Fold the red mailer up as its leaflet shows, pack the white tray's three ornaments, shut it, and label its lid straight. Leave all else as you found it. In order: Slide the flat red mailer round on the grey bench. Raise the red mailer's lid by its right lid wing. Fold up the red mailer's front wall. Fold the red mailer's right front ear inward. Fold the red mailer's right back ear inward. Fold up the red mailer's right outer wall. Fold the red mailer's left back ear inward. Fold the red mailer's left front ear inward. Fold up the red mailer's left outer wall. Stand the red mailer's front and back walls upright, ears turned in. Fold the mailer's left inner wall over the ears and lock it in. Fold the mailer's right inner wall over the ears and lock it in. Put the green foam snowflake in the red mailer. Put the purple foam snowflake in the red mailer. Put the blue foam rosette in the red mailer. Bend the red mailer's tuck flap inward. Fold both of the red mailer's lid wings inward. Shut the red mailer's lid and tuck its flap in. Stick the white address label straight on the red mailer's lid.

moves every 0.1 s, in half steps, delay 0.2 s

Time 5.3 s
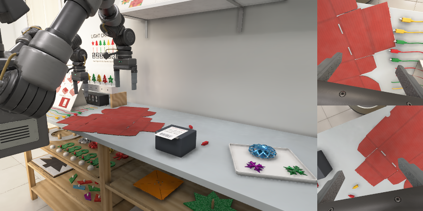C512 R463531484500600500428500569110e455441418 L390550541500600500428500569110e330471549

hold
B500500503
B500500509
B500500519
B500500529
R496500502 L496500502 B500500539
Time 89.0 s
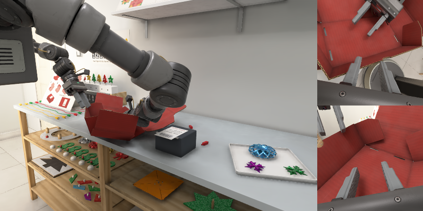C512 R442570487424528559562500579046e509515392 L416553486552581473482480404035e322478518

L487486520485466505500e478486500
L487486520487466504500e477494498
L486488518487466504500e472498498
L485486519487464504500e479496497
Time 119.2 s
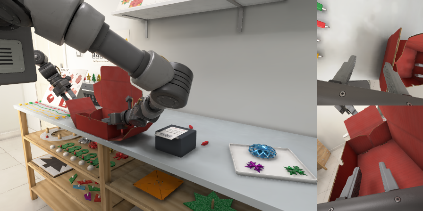C512 R440570483425529559565521573037e510515390 L386560530556583500570452447064e290482511

L566468463509500513500
L559476453509500513500
L554484451508500512500
L548494456509500513500
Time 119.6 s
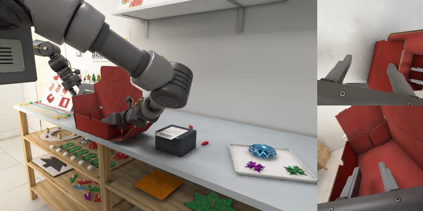C512 R440570483424529559565521573037e510515390 L400552524548587506574463444072e305477516

L541506462512500514500
L538518468512502514500
L535530472510502515500
L529544477511500517500
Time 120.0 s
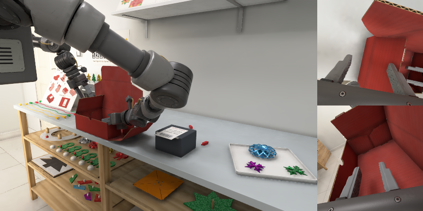C512 R440570483424529559565521573037e510515390 L409551516540591513577475441072e321475518

L522554482510500515496
L513560489508502512500
L506560495505502511481
L504556496505500511500
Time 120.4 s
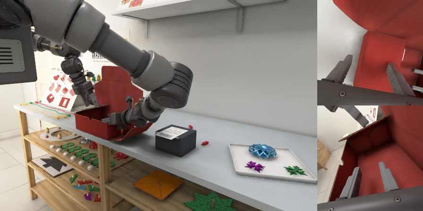C512 R440570483424529559565521573037e510515390 L415560511531593520579487440068e337477517

L504548496508500512484
L504544498507500510500e539518488
L504546498506500508500e529518490
L500550500505500502500
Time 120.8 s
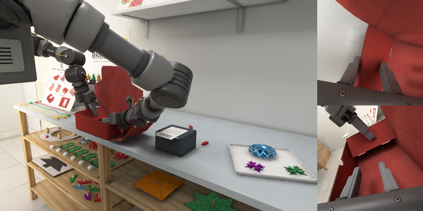C512 R440570483424529559565521573037e510515390 L416569510524594525580496439040e345483515

R499510503 L499546503506500499490
L496532504
L497518504499502498489
L495506507
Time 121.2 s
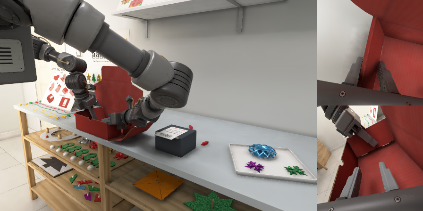C512 R440570483424529558565521573037e510515390 L415577511522593530579501439031e349486513

L495502507500500500490
L493500508500500500490
L493498508500500500490
hold
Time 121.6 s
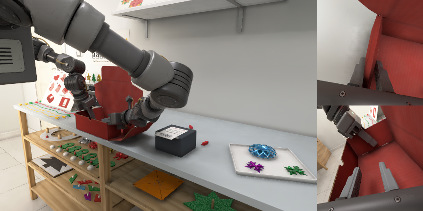C512 R440570483424529558565521573037e510515390 L414577512523593530579500439019e347487514

hold
L497500504500500500492
L497500504500500500492
L499498503500500500493
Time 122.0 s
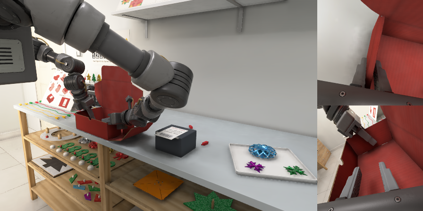C512 R440570483424529558565521573037e510515390 L413577512523593530579500439014e346487514

L501496502500500500494
L501496502500500500494
L501498502500500500495
L503498501500500500495
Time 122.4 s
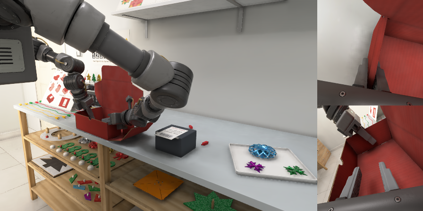C512 R440570483424529558565521573037e510515390 L413577513523593530579500439010e345487514

hold
L502500499
hold
L502500499
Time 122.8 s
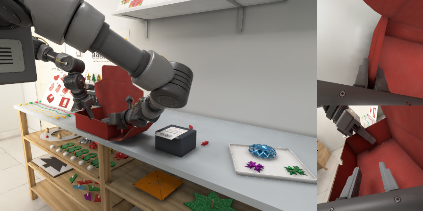C512 R440570483424529558565521573037e510515390 L413576513522593530579501439009e346486514

hold
hold
hold
hold
